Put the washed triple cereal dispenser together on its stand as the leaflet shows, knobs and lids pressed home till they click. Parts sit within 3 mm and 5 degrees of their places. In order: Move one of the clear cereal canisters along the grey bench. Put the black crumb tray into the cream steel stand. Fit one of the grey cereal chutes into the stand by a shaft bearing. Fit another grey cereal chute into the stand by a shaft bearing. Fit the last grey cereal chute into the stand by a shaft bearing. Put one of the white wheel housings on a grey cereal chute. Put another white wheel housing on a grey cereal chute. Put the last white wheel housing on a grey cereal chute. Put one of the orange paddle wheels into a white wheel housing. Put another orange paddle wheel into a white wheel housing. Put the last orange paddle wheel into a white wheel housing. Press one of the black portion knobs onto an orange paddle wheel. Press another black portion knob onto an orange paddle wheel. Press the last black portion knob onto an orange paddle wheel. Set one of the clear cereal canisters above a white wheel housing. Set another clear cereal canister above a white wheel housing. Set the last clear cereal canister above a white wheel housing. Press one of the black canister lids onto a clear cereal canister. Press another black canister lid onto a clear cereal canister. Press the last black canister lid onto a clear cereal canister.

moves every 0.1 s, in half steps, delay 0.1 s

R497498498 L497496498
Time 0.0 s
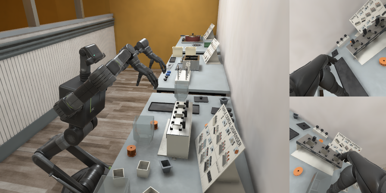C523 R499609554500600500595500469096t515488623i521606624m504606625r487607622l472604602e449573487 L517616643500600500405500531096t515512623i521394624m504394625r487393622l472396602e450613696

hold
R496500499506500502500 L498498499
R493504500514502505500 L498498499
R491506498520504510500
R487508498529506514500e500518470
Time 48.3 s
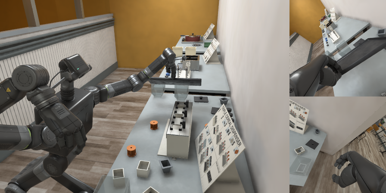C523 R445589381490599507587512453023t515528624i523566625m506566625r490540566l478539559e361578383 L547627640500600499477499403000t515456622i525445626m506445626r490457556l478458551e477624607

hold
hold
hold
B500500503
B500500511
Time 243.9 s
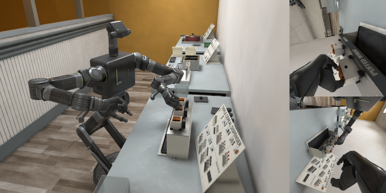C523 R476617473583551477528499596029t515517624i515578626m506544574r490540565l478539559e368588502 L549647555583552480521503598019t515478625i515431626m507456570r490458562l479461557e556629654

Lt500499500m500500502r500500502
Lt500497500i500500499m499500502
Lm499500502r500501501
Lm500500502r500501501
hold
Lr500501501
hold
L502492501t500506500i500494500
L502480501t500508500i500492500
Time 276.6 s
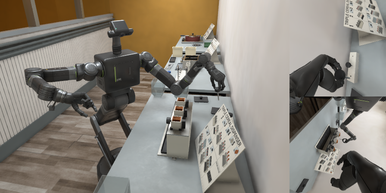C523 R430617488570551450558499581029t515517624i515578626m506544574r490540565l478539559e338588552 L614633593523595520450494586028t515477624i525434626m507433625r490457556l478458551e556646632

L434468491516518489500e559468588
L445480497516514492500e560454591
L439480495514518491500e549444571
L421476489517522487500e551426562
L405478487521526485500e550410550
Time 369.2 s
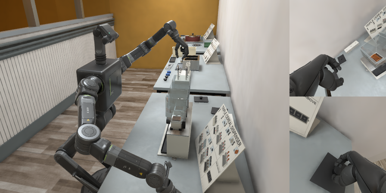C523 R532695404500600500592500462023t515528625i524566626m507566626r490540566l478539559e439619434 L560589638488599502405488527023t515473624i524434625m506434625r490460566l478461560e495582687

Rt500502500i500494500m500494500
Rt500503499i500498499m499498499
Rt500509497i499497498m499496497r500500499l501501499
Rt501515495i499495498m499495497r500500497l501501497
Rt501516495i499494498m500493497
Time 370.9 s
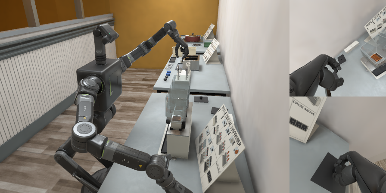C523 R532683406500600500593500462015t515532624i524562625m506563625r490542556l478541551e435614432 L561589638488599502405488527023t515473624i524434625m506434625r490460566l478461560e495582687

R507394562e486464492
R505396564502498501500e492468494
R505396564502496501500e498472496
R505398564e504476498
R508396563
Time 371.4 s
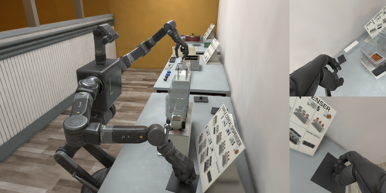C523 R533656420500600500593500464015t515532624i524562625m506563625r490543556l478541551e431606430 L560589638488599502405488527023t515473624i524434625m506434625r490460566l478461560e495582687

R508396563500498500500
R507398565500496500500
R507398565
R505400561502498501500
R505398564502496501500
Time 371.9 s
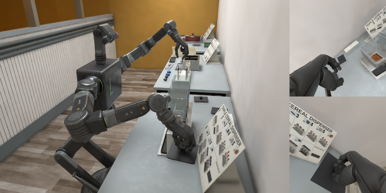C523 R535630436501600500594499466015t515532624i524562625m506563625r490543556l478541551e436601431 L560589638488599502405488527023t515473624i524434625m506434625r490460566l478461560e495582687

R507400565e547466510
R507402568
R507410575500498500500
R507416585500496500500
R508430593500496500500
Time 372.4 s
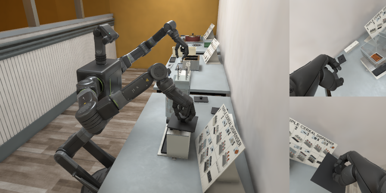C523 R537606453500600500595500468015t515532624i524562625m506563625r490543556l478541551e448593434 L561589638488599502405488527023t515473624i524434625m506434625r490460566l478461560e495582687

R510440602500496500500
R509458609499496502500e566466536
R511470613500494500500e565466540
R512484616e562470543
R510492614500496500500
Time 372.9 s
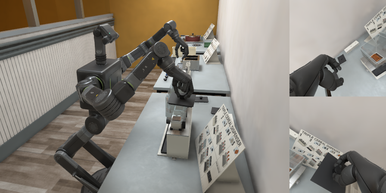C523 R539593480500600500596500471015t515532624i524562625m506563625r490543556l478541551e464584442 L561589638488599502405488527023t515473624i524434625m506434625r490460566l478461560e495582687

R509496616500496500500
R510500614502494501500e556472556
R511514607t500511497i499493498m500492497e543466549
R508528590500496500500
R501538556
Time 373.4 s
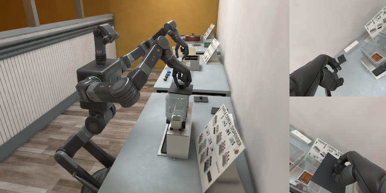C523 R543594511499600500597500475015t515532624i524562625m507563625r490543556l478541551e480577457 L561589639488599501405488527023t515473624i524434625m506434625r490460566l478461560e495582687

R497538520
R497524500
hold
hold
hold
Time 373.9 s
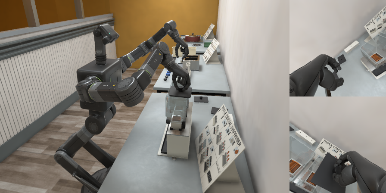C523 R543600516500600500597500476015t515532624i524561625m507563625r490543556l478541551e482579458 L561589638488599502405488527023t515473624i524434625m506434625r490460566l478461560e495582687

hold
hold
hold
hold
R497498498
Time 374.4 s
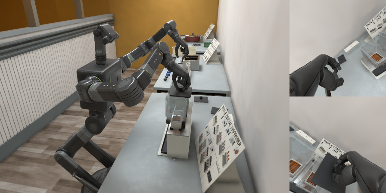C523 R543600517500600500597500476015t515532624i524561625m507563625r490543556l478541551e482579458 L561589639488599501405488527023t515473624i524434625m506434625r490460566l478461560e495582687

R495498496
R495498494
hold
R497498498
hold
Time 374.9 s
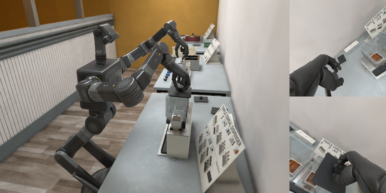C523 R543600516500600500597500476015t515532624i524561625m507563625r490543556l478541551e482580457 L561589639488599501405488527023t515473624i524434625m506434625r490460566l478461560e495582687

hold
R495498504t502512497
R492500511503502500500
R486500522504504501500
R483502530504504501500
R483506530504504501500
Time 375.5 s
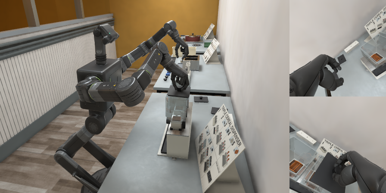C523 R541601519499600502597501474015t515531624i524561625m507562625r490543556l478541551e482580458 L561589639488599501405488527023t515473624i524434625m506434625r490460566l478461560e495582687

R487508525504504501500
R489510514
R495510504
R499508494
R502502491
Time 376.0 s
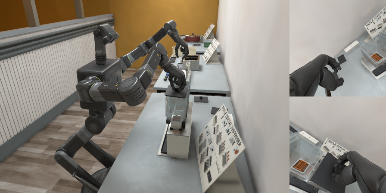C523 R539604524499600504596502472015t515531624i524561625m507562625r490543556l478541551e485580460 L561589639488599501405488527023t515473624i524434625m506434625r490460566l478461560e495582687

R502498491
R500498493500500497500
R498502496495500496500
R496506502492500494500
R494508505492500494500
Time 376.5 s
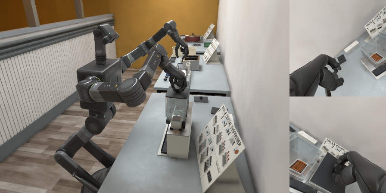C523 R540605523501600502596500472015t515531624i524561625m507562625r490543556l478541551e484581460 L561589639488599501405488527023t515473624i524434625m506434625r490460566l478461560e495582687

R494508505494500495500
R493504502
hold
hold
R498498499
hold
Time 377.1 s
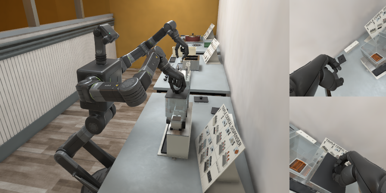C523 R539606524503600498596496472015t515531624i524561625m507562625r490543556l478541551e485581460 L561589639488599501405488527023t515473624i524434625m506434625r490460566l478461560e495582687

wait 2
R497502498
R497508498
R497516498
R496524499
R496528499499500502500
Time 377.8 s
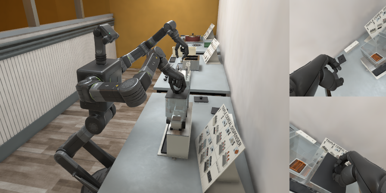C523 R540607523504600498596496472015t515532624i524560625m507562625r490543556l478541551e485582460 L560589639488599501405488527023t515473624i524434625m506434625r490460566l478461560e495582687

R498532499e501510498
R498532499e502506501
hold
R500526497
R500520497
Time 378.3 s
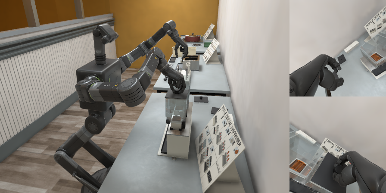C523 R539607524505600498596495472014t515533623i524561625m507563625r490543556l478541551e485581460 L560589639488599501405488527023t515473624i524434625m506434625r490460566l478461560e495582687

R500512497
R498502499
R498496499
R498492499t501512496m499493498
hold
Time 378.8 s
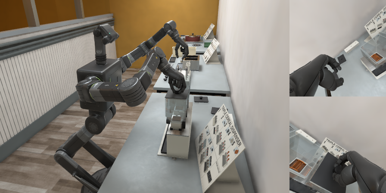C523 R540607524503600497596496472015t516532624i524561625m507562625r490543556l478541551e485581460 L561589639488599501405488527023t515473624i524434625m506434625r490460566l478461560e495582687

hold
R496494499
hold
hold
hold
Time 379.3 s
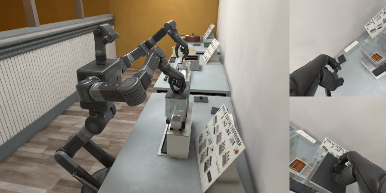C523 R539607524503600497596496472014t516532624i524561625m506562625r490543556l478541551e485580461 L561589639488599501405488527023t515473624i524434625m506434625r490460566l478461560e495582687

R497494498t500506498i499497499m500497499
R497492498t500499500i500499500m500499500
R498490499i500501500m500501500
R498492499t500499500i500502500m500502500
Rt500499500i500503500m500503500
R497494498t500498500i500503500m500503500
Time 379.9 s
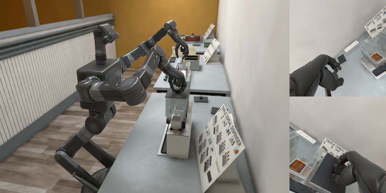C523 R540606524503600497596496472020t515529624i524563625m506565626r490543556l478541551e485580461 L561589639488599501405488527023t515473624i524434625m506434625r490460566l478461560e495582687

Rt500492500i500509500m500508499r500498504l500499502
Rt500492500i500510500m500508499r500499503l501498505
Rt500494500i500506500m500505500r500498507l500499504
Rt500498500m500501500r500500504
Ri500499500r500500504l500500502
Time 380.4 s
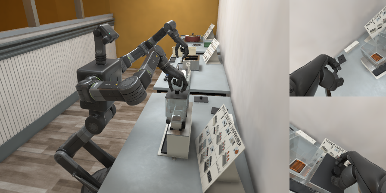C523 R540605524503600497596496472038t515520624i524573625m506574625r490541561l478540555e485580461 L561589639488599501405488527023t515473624i524434625m506434625r490460566l478461560e495582687

Rt500501500m500499500r500500502
Rr500500502l501500502
hold
Rr500500501l500500502
R496488499r500499501
R497472500e496476505
R493452485r500499501l501499501e479456492
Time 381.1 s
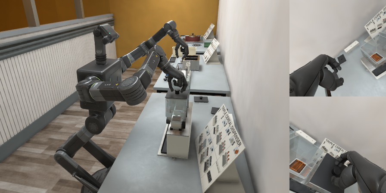C523 R539605524503600497596496472036t515521624i524573625m506573625r490541565l478540559e485580461 L561589639488599501405488527023t515473624i524434625m506434625r490460566l478461560e495582687

R485438459e461452476
R471444429e449476458
R462462403e436504438
R459482388e423518429
R458492385
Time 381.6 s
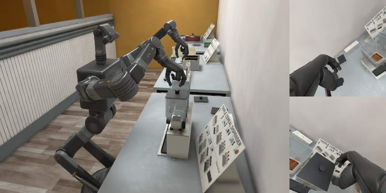C523 R535593511504600497596496472036t515521624i524573625m506573625r490540566l479539560e474573453 L561589639488599501405488527023t515473624i524434625m506434625r490460566l478461560e495582687

R457490386
R457492389
R457490386
R457492386
R455492385
